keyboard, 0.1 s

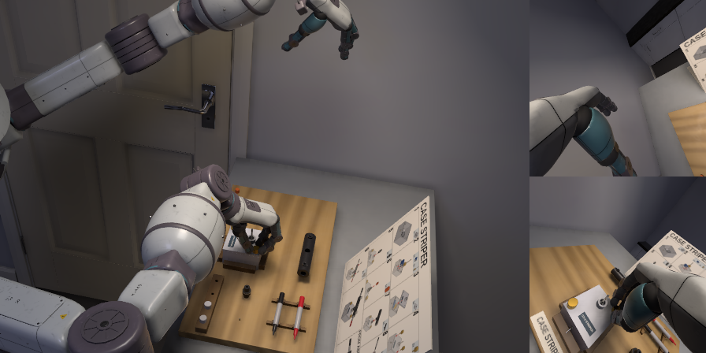R 44 1062 1054, 3 100 2, 97 -4 26, 7, tips 21 44 153, 34 72 154, 9 72 154. L 166 680 1332, -21 93 31, -97 -16 -21, 119, tips 21 14 152, 30 -130 154, 6 -130 154. Base. Camera 1157, 4 63 78, 100 -6 0

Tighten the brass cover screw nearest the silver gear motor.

R> e10 x7
